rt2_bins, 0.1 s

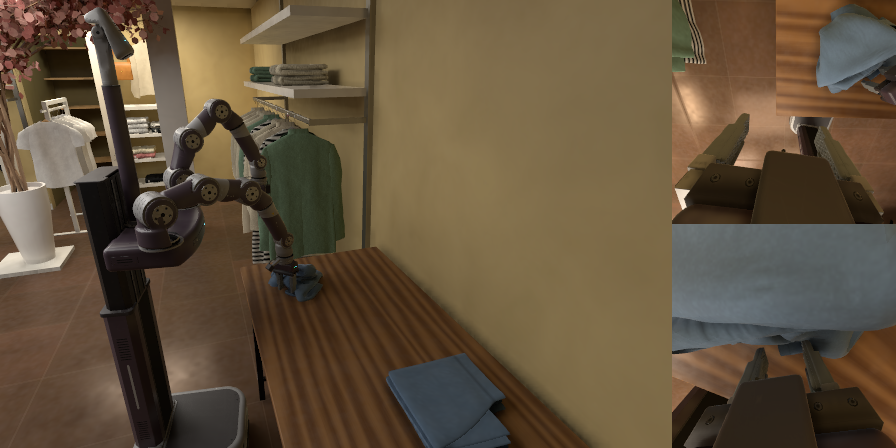R 449 69 32, 1 0 -100, 82 -57 1, 50. L 361 350 289, 0 0 -100, 0 -100 0, 94. Base. Camera 414 -1397 877, 15 92 -36, 99 -17 -1

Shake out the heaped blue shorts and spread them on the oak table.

0 128 129 125 128 128 128 120 128 128 128 128 128 128 0 128 128 128
